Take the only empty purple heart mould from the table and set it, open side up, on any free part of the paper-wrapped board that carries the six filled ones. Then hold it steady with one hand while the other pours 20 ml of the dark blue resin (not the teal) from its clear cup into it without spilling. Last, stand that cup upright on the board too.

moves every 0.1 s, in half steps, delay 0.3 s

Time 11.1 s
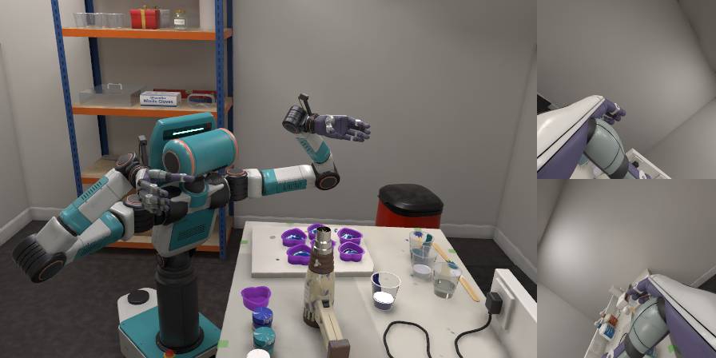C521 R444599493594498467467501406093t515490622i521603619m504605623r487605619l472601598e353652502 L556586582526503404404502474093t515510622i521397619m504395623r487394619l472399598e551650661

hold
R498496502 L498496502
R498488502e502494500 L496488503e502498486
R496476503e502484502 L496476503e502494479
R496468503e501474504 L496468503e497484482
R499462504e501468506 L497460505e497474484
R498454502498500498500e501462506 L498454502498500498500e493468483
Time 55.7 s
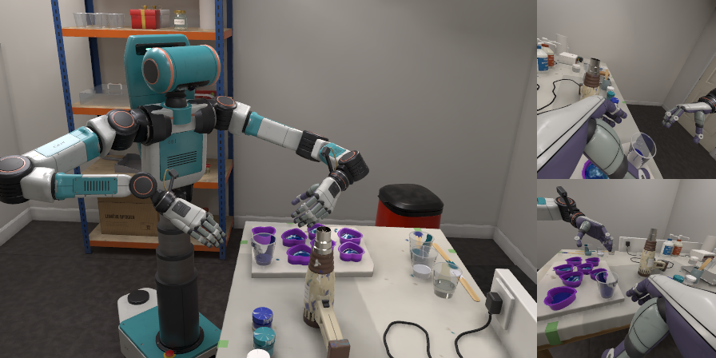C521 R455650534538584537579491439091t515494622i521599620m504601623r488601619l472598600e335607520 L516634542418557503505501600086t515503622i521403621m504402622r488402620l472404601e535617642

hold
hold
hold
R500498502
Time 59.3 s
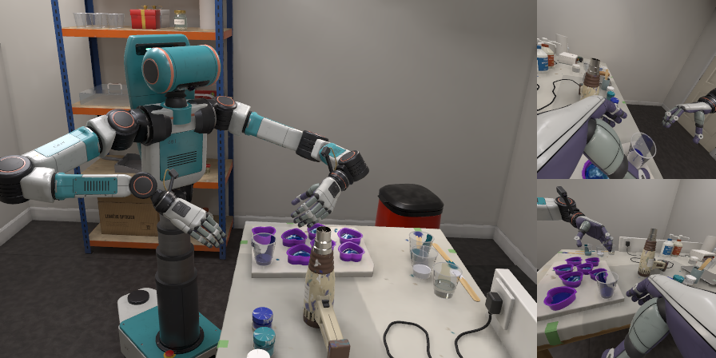C521 R455650534538584537579491439091t515494622i521599620m504601623r488601619l472598600e335607520 L516634542418557503505501600086t515503622i521403621m504402622r488402620l472404601e535617642

hold
hold
hold
hold
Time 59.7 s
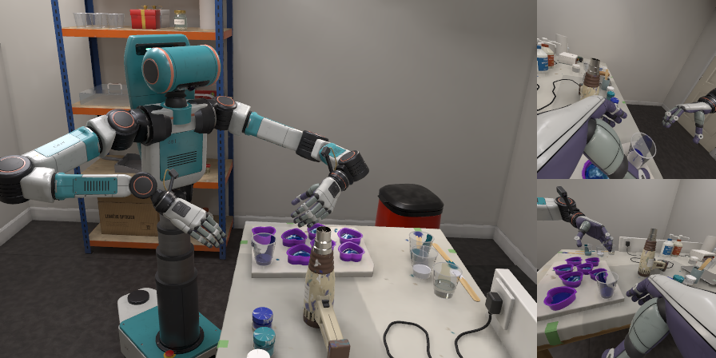C521 R455650534538584537579491439091t515494622i521599620m504601623r488601619l472598600e335607520 L516634542418557503505501600086t515503622i521403621m504402622r488402620l472404601e535617642

hold
hold
hold
hold
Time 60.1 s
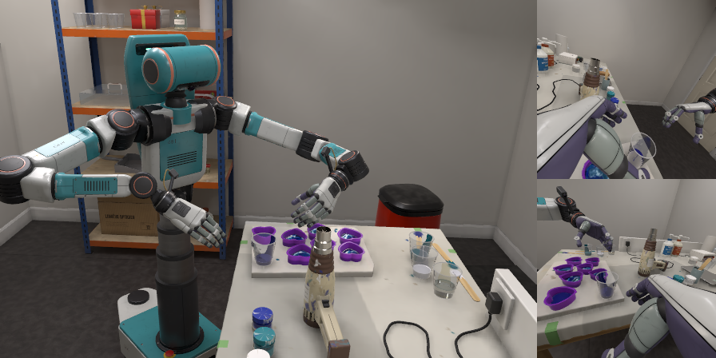C521 R455650534538584537579491439091t515494622i521599620m504601623r488601619l472598600e335607520 L516634542418557503505501600086t515503622i521403621m504402622r488402620l472404601e535617642

hold
hold
hold
hold
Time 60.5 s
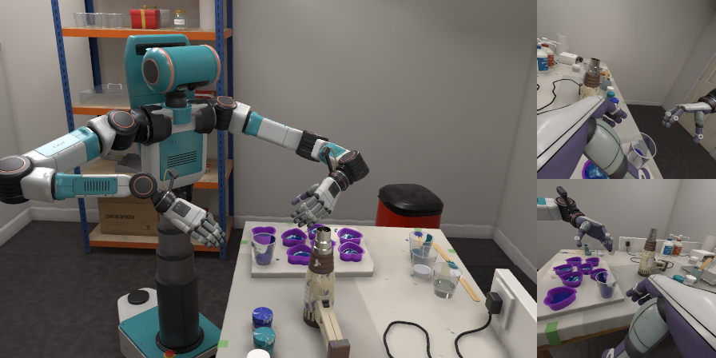C521 R455650534538584537579491439091t515494622i521599620m504601623r488601619l472598600e335607520 L516634542418557503505501600086t515503622i521403621m504402622r488402620l472404601e535617642

hold
hold
hold
hold
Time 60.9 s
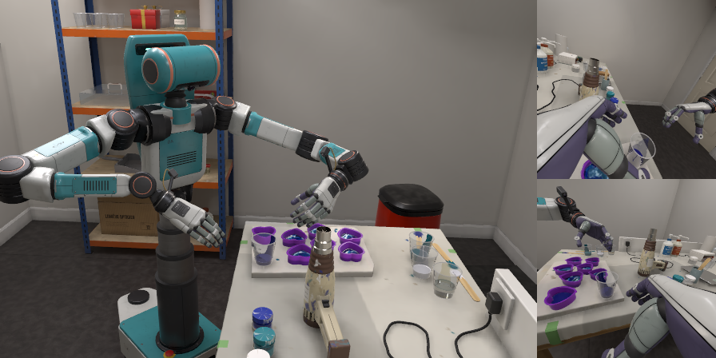C521 R455650534538584537579491439091t515494622i521599620m504601623r488601619l472598600e335607520 L516634542418557504505501600086t515503622i521403621m504402622r488402620l472404601e535617642

hold
hold
L500500502
hold
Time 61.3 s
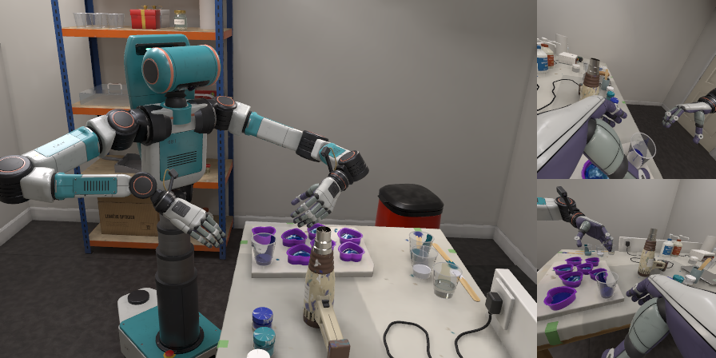C521 R455650534538584537579491439091t515494622i521599620m504601623r488601619l472598600e335607520 L516634542418557504505501600086t515503622i521403621m504402622r488402620l472404601e535617642

hold
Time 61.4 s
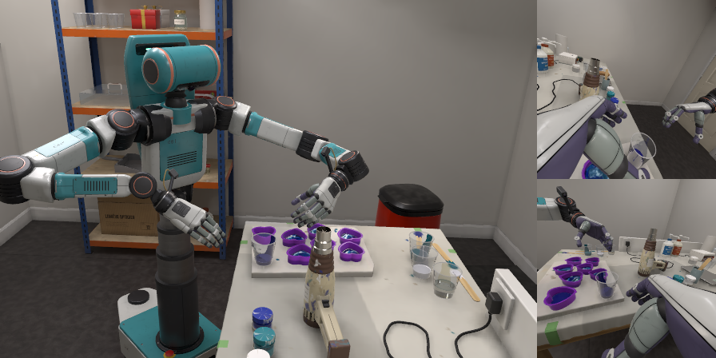C521 R455650534538584537579491439091t515494622i521599620m504601623r488601619l472598600e335607520 L516634542418557504505501600086t515503622i521403621m504402622r488402620l472404601e535617642

hold
hold
hold
hold
hold
hold
hold
hold
hold
hold
hold
L500498500
hold
L498498500
hold
hold
hold
hold
hold
hold
hold
hold
L500500502
hold
hold
hold
hold
hold
hold
hold
hold
hold
hold
hold
hold
hold
L500498502
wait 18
L496498501
hold
hold
hold
hold
hold
hold
hold
hold
L500498500
hold
hold
hold
hold
hold
hold
hold
hold
hold
hold
hold
hold
L502500502
hold
hold
hold
hold
hold
hold
hold
hold
hold
hold
hold
hold
hold
hold
hold
R496498503
hold
hold
hold
hold
hold
hold
hold
hold
hold
hold
hold
hold
hold
hold
hold
hold
hold
R498498500 L498498502
hold
R502500500
hold
hold
hold
hold
hold
hold
hold
hold
hold
hold
hold
hold
hold
hold
hold
R498498502
L498500500
R498500498 L500500498
done
